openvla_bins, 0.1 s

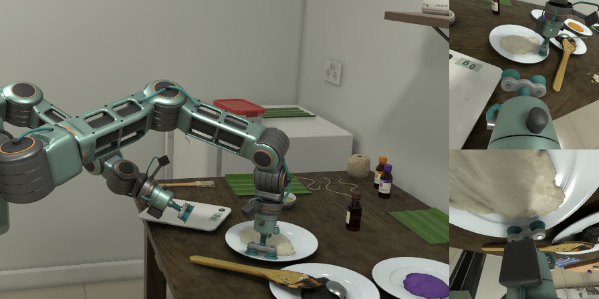R 86 248 1425, -11 98 15, 94 16 -32, 0. L -85 161 1501, 87 49 0, -15 27 -95, 40. Camera 641, 4 -96 -27

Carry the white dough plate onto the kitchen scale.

126 128 124 135 116 124 0 130 129 129 128 128 128 255
